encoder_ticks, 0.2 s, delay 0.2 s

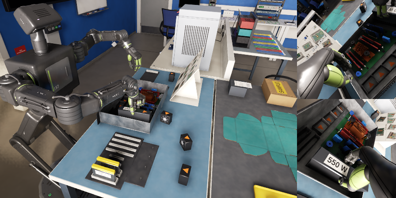R joints 90 12 -92 81 98 -61 -24, 475 80 95, 6 -15 -99, 0 99 -16, 34, tips 15 22 124, 24 71 125, 6 71 126, -10 43 56, -22 42 51. L joints 90 105 -74 127 94 -65 8, 350 398 192, 1 0 -100, -96 26 -1, 13, tips 15 -33 125, 24 -61 125, 7 -61 125, -10 -40 66, -22 -39 60. Torso joints 417. Base. Camera 789 -716 745, -24 80 -56, 95 30 3
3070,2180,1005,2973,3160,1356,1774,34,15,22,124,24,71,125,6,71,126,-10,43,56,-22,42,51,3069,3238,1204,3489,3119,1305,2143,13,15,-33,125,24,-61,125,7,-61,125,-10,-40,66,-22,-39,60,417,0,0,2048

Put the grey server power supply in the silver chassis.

3060,2198,1013,2994,3157,1375,1774,20,18,54,113,22,54,121,5,54,119,-10,43,56,-22,42,51,3069,3239,1204,3489,3119,1305,2143,13,14,-33,125,24,-61,125,7,-61,125,-10,-41,65,-21,-39,60,418,0,0,2048
